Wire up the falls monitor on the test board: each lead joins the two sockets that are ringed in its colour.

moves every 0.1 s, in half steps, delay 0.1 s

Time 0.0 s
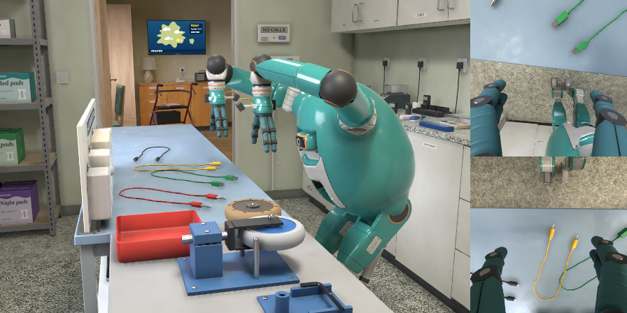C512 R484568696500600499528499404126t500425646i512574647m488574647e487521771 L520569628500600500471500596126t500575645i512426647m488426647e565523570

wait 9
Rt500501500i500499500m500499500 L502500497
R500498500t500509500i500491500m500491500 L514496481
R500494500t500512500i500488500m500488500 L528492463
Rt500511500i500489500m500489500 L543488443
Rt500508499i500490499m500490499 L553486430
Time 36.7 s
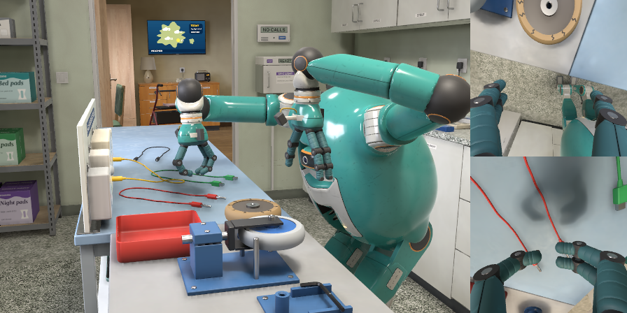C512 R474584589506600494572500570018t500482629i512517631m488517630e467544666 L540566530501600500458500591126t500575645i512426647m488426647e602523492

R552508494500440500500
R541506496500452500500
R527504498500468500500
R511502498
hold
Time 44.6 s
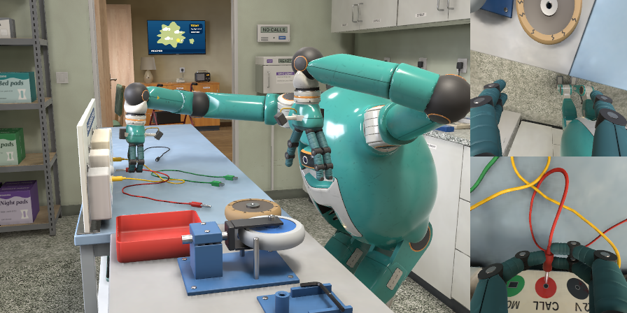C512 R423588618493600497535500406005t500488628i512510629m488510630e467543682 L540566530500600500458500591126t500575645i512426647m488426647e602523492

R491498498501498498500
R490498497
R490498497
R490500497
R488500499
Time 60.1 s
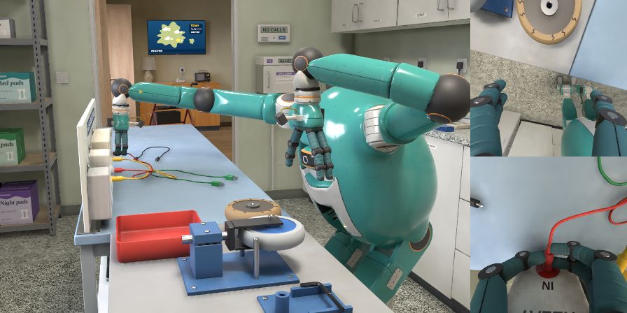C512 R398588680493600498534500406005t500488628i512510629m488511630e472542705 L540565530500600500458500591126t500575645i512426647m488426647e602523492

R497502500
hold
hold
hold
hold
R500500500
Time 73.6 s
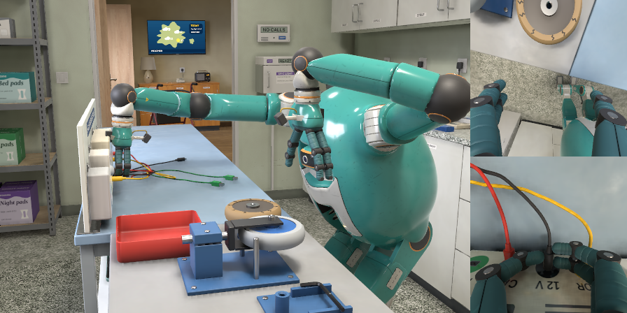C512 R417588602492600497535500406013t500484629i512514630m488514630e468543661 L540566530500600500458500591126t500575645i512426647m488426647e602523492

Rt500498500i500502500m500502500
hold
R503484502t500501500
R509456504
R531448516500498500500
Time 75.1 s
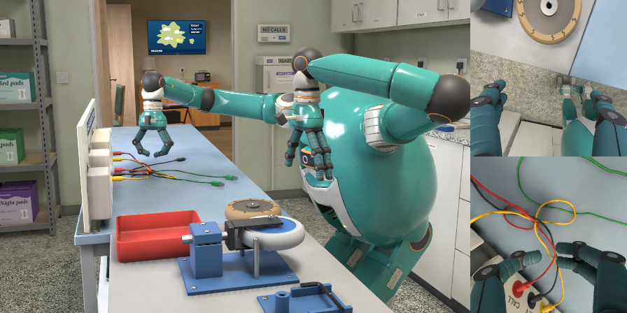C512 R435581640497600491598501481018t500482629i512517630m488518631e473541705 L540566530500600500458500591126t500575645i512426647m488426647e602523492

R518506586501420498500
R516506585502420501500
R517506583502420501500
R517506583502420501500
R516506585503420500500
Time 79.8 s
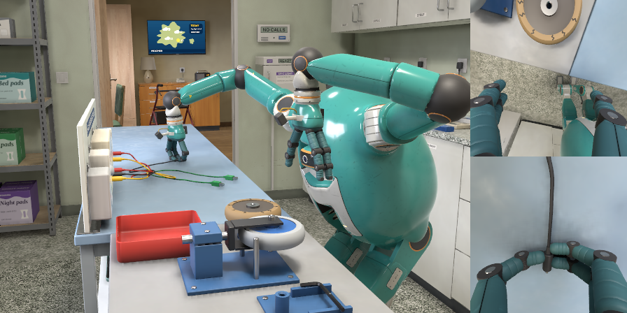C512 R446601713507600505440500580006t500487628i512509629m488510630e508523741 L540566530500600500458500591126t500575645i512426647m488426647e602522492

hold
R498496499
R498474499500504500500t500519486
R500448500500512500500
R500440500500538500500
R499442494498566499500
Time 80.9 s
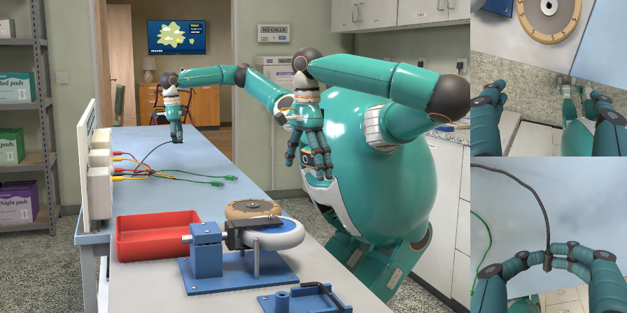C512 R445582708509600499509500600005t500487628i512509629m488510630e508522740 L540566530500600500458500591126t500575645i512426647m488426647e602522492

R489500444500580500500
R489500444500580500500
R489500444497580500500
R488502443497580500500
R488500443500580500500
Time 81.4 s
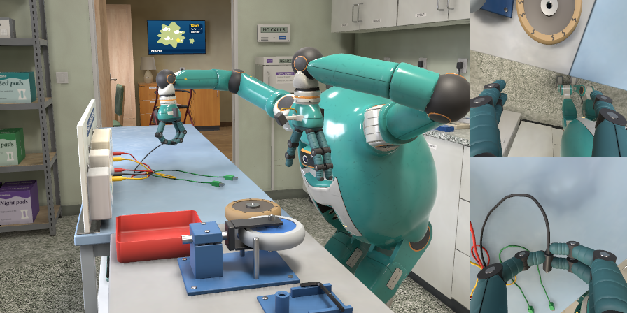C512 R442581692506600493575500567005t500487628i512509629m488510630e501527738 L540566530500600500458500591126t500575645i512426647m488426647e602522492

R489500444500580500500e472520484
R489500444498580499500e473516482
R489500444498580499500e470514477
R488502443498580499500
R488502443498580499500
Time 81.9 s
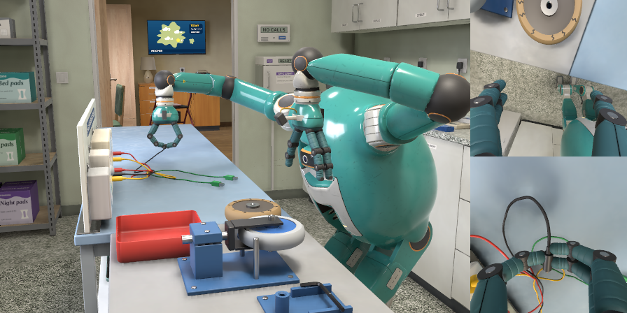C512 R439581677500600491600500497005t500487628i512509629m488510630e493533733 L540566530500600500458500591126t500575645i512426647m488426647e602522492

R489500444498580499500
R489500444500578500500
R489502444500578500500
R490502447498574499500
R491500453498568499500
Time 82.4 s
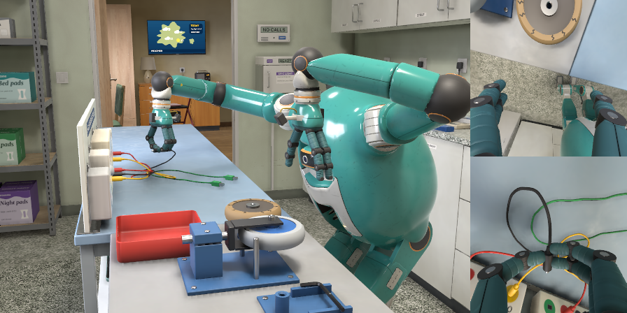C512 R436582661494600494571500430005t500487628i512509629m488510630e484538724 L540566530500600500458500591126t500575645i512426647m488426647e602522492

R492500461500554500500
R495500474500540500500
R498500486500522500500
hold
hold
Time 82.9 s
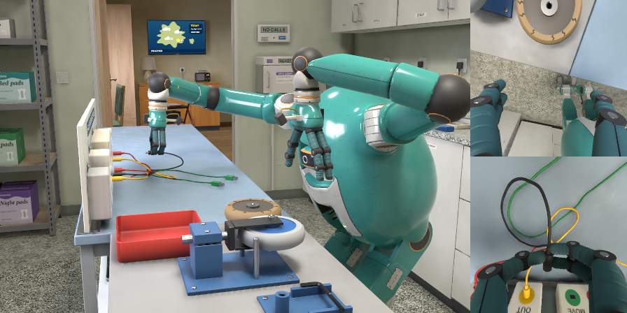C512 R434582652492600497534500406005t500487628i512509629m488510630e478541716 L540566530500600500458500591126t500575645i512426647m488426647e602522492

hold
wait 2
B501502500
B501505500
B502509500
B503513500
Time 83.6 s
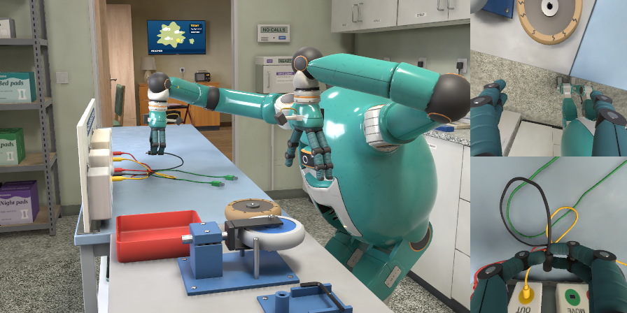C512 R434582651492600497534500406005t500487628i512509629m488510630e478541715 L540565530501600500458500591126t500575645i512426647m488426647e602522491

B504517500
B504520500
B505523501
B506526501
B507528500
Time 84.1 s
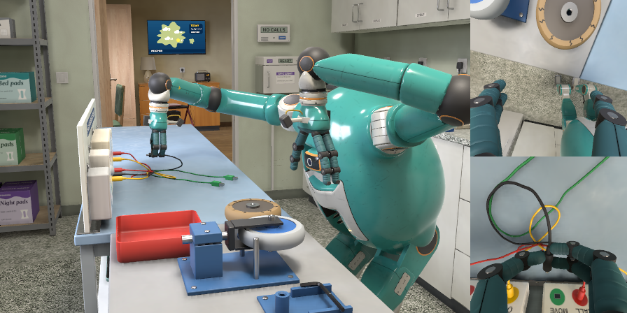C512 R437582641492600497534500406005t500487628i512509629m488510630e480541705 L543565520500600500458500591126t500575645i512426647m488426647e604523481

B507531500
B507533501
B508534501
B508536500
B508537500
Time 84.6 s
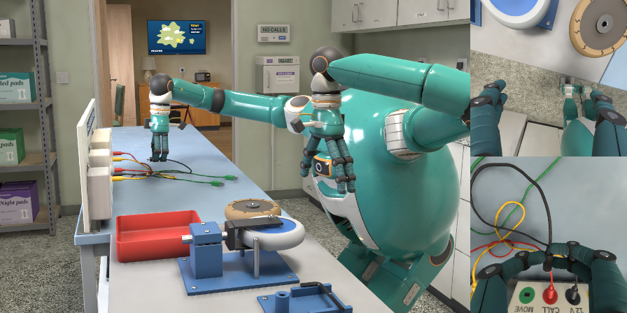C512 R440582623492600497534500406005t500487628i512509629m488510630e484541687 L547565502500600500457500590126t500575645i512426647m488426647e609522464

B508538501
B509538501
B509538500
B509537500
B508536501
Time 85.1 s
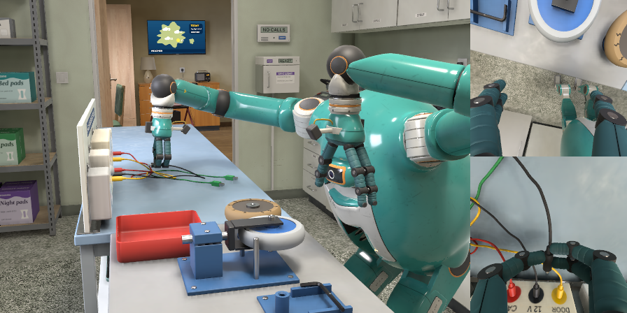C512 R445582602492600497535500406005t500487628i512509629m488510630e488541666 L551566481500600500457500590126t500575645i512426647m488426647e613522443

B508535501
B507534500
B507532500
B507529500
B506527501
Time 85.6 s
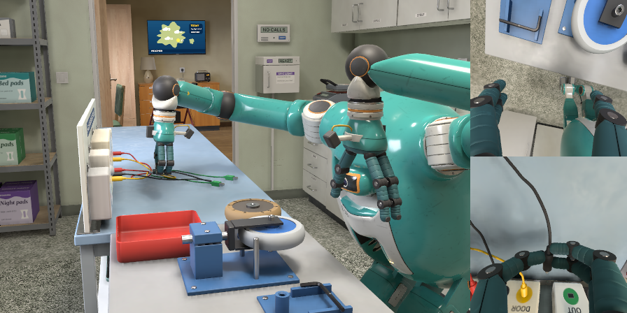C512 R449582583492600497535500406005t500487628i512509629m488510630e492541647 L556566462500600500457500590126t500575645i512426647m488426647e618523424

B505524501
B505521500
B504518500
B503514500
B503511500
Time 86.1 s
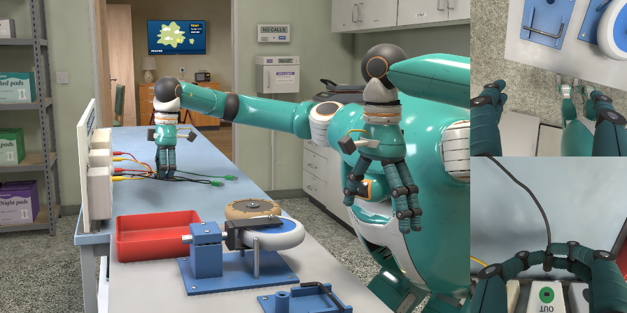C512 R452582569492600497535500406005t500487628i512509629m488510630e495541634 L559566449500600500457500590126t500575645i512426647m488426647e621522411

B502507500
hold
R499500502
hold
hold
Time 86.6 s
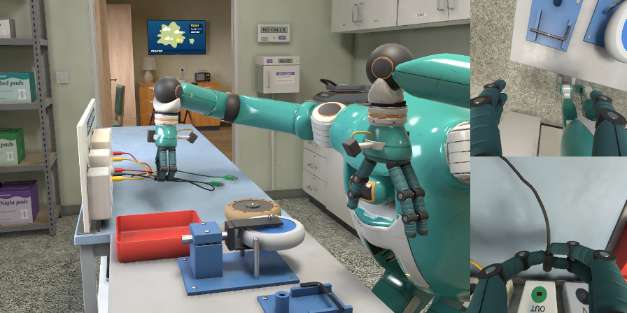C512 R453582566492600497535500406005t500487628i512509629m488510630e496541631 L559566445500600500457500590126t500575645i512426647m488426647e622523408

hold
R494500478
R486500452
R480502427
R474502412
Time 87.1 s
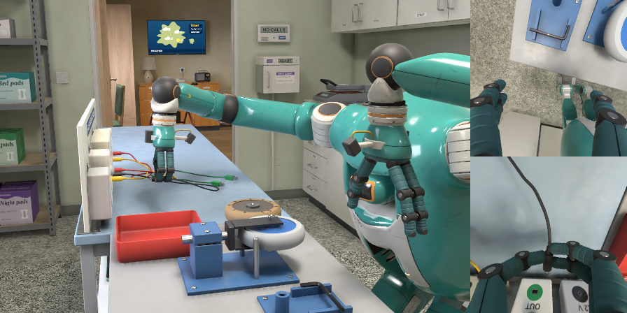C512 R451582561492600497535500406005t500487628i512509629m488510630e493542626 L559565446500600500457500590126t500575645i512426647m488426647e622522408

R465510411
R457520420
R460528450
R468528479
R482516494
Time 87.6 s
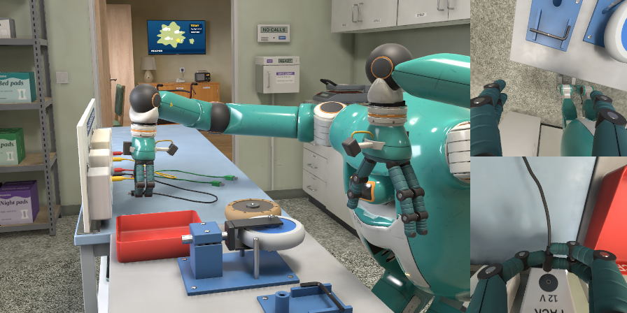C512 R442586540493600497535500406005t500488628i512509629m488510630e486546604 L559566445501600500457500590126t500575645i512426647m488426647e622522408

hold
R500500500
hold
hold
hold
hold
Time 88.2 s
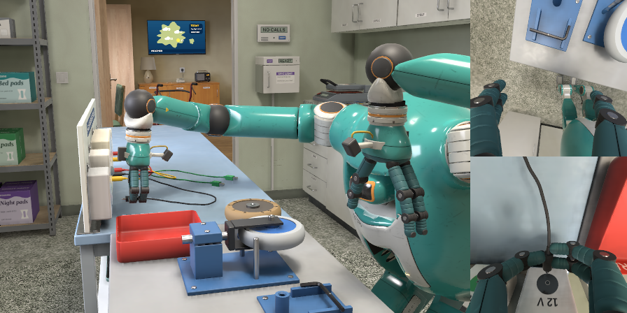C512 R440588540492600497535500406005t500488628i512509629m488510630e486546602 L559566446500600500457500590126t500575645i512426647m488426647e622522408

R500500503
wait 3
R498500499
R494500498
R491500496
R489500494
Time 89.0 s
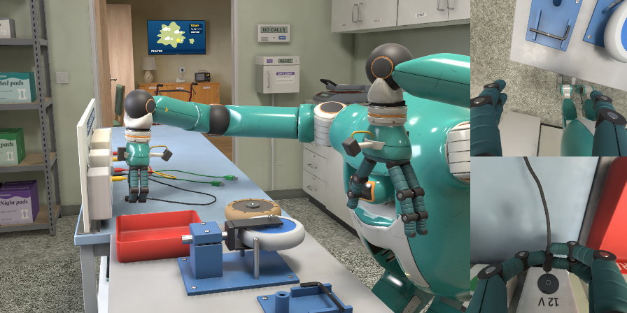C512 R439588540492600497535500406005t500488628i512509629m488510630e485546602 L559566446500600500457500590126t500575645i512426647m488426647e622523408

R491500496
R491500496
R491500496
R491500496500502500500
R490500497
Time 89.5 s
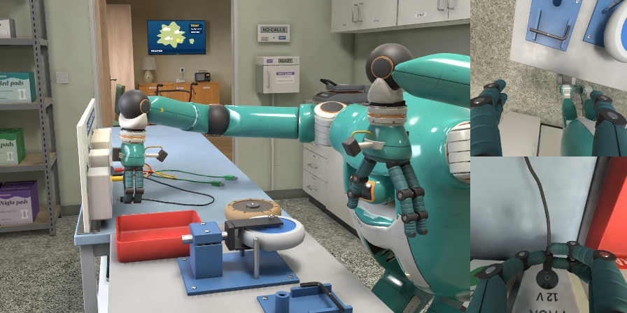C512 R437588538492600497535500406005t500488628i512509629m488510630e485546599 L559566446500600500457500590126t500575645i512426647m488426647e622522408

R490500497
R490500497
R490500497
R488500499
R488500499
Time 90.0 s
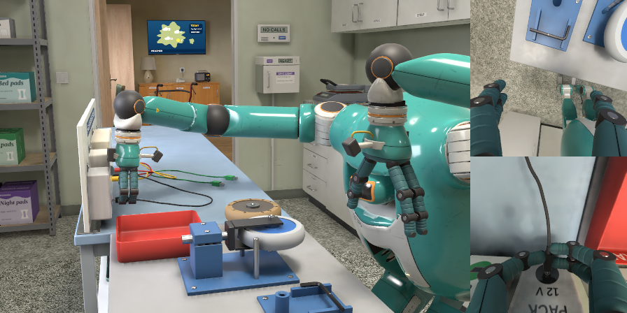C512 R434588537492600497534500406005t500488628i512509629m488510630e485546596 L559566446500600500457500590126t500575645i512426647m488426647e622522408

R486500499
R482500497
R480500497
R477500498
R477502498
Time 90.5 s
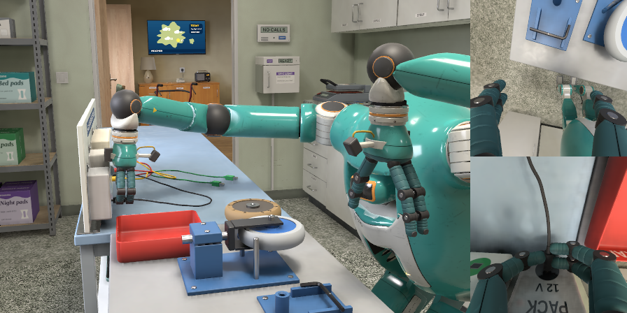C512 R432588537492600497534500406005t500488628i512509629m488510630e485546594 L560565446500600500457500590126t500575645i512426647m488426647e622523408

R477500498
R496502499500500500500
R497502500
R494502501500500500500
hold
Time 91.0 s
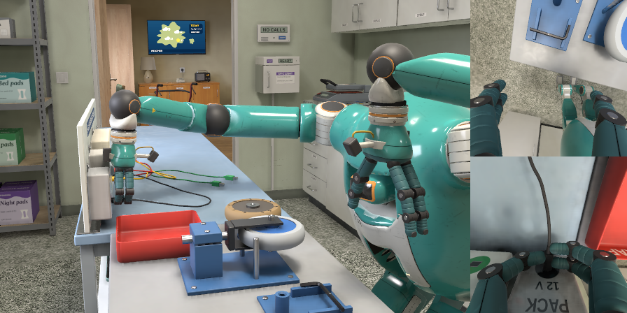C512 R432588537493600497535500406005t500488628i512509629m488510630e485545593 L559565446500600500457500590126t500575645i512426647m488426647e622522408

hold
hold
R498502499
hold
hold
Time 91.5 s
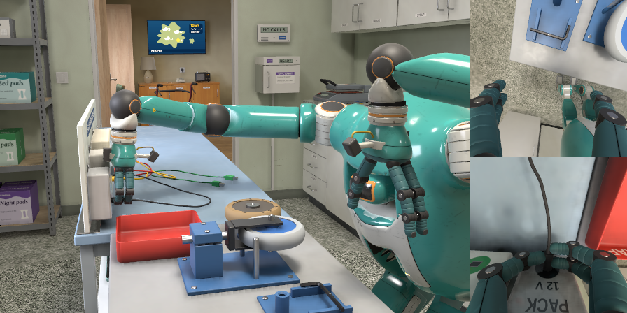C512 R432588537492600497534500406005t500488628i512509629m488510630e485545594 L559565446500600500457500590126t500575645i512426647m488426647e622522408

hold
hold
R500500500
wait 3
Rt500519487i500484491m500482489
Rt500512492i500491495m500489493
Rt500501498i500501499m500500498
Rt500495501i500507501m500506500
Rt500494501i500508501m500507500
Ri500508501m500507500
Rt500497501i500503500m500503500
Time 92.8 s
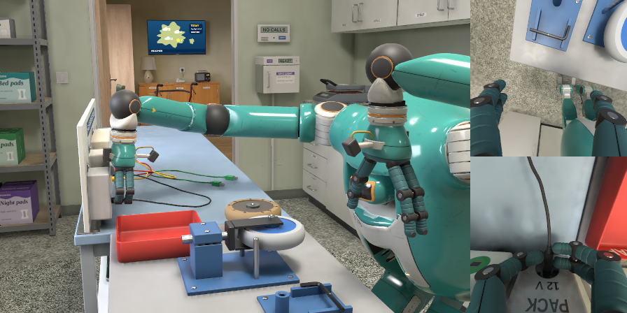C512 R432588537492600497534500406014t500484629i512514630m488514630e485545594 L559566446500600500457500590126t500575645i512426647m488426647e622522408

Rt500500501
R502492501i500499500
R505468504t500501500
R518450509
R556456522500494500500
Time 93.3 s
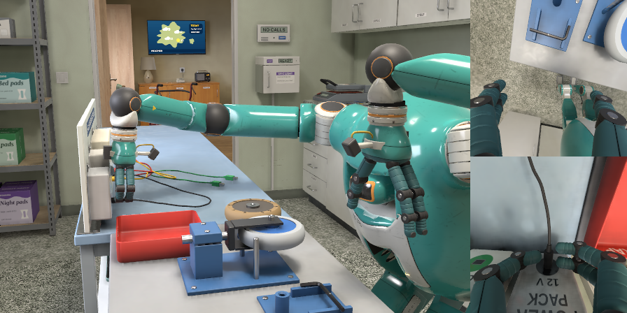C512 R432585537492600497535500406019t500482630i512517630m488518630e485544594 L559566446501600500457500590126t500575645i512426647m488426647e622523408

R586474542500480500500
R585490567500456500500
R573500580501434498500
R566504585501426498500
R566506588501424498500
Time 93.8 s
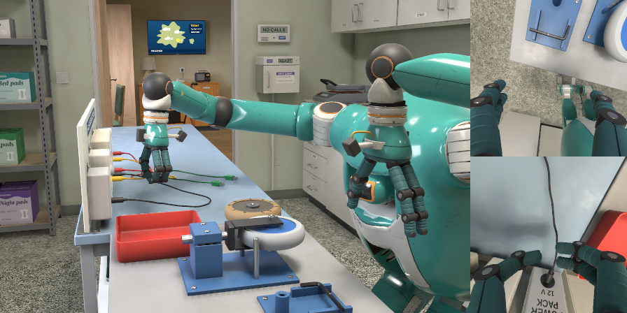C512 R450578551492600495561501421018t500482630i512517630m488518630e489542617 L559566446500600500457500590126t500575645i512426647m488426647e622523408

R565506589501424498500
R562504590501426498500
R561504589501426498500
R561504589501426498500
R564504588501426498500
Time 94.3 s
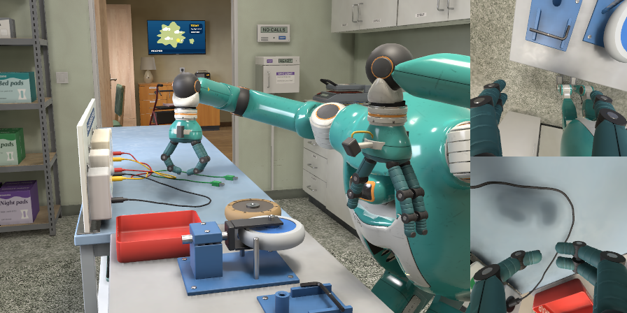C512 R468580576497600492598501480018t500482630i512517630m488518630e506536644 L559566446500600500457500590126t500575645i512426647m488426647e622523408

R562504587500426500500
R562504587500426500500e611416536
R561504589503426500500e608428524
R561504589501426498500e604442516
R560504586501426498500
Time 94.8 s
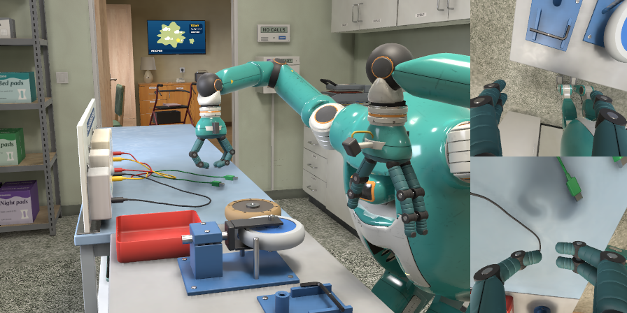C512 R485581600503600492588501548018t500482630i512517630m488518630e536514658 L559566446500600500457500590126t500575645i512426647m488426647e622522408

R555502579500432500500
R550504570500440500500
R539504557502452501500
R527502540503466500500
R513500520501482498500
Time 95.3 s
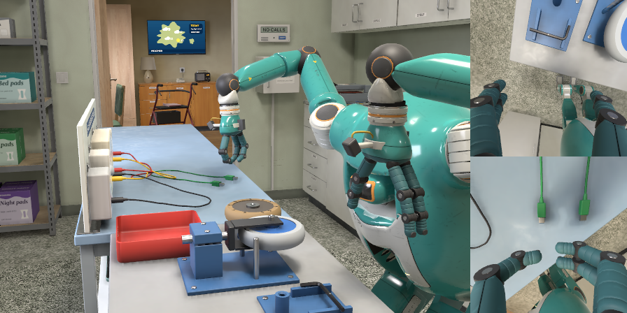C512 R499582621507600495547501588018t500482630i512517630m488518630e559507660 L559566446500600500457500590126t500575645i512426647m488426647e622522408

hold
hold
hold
hold
B500499500
B499494500
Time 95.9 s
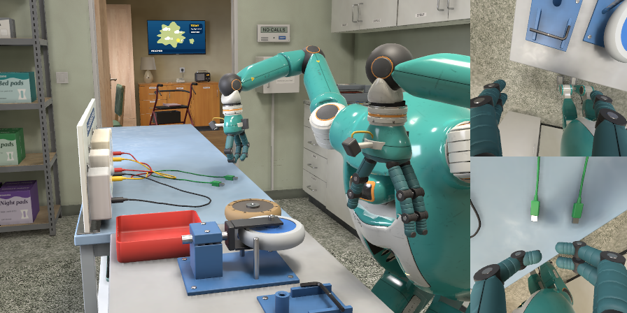C512 R501582623508600496539500592018t500482630i512517630m488518630e561506660 L559566446500600500457500590126t500575645i512426647m488426647e622522408

B497486501
B495478501
B494473501
B493471501
B494473501
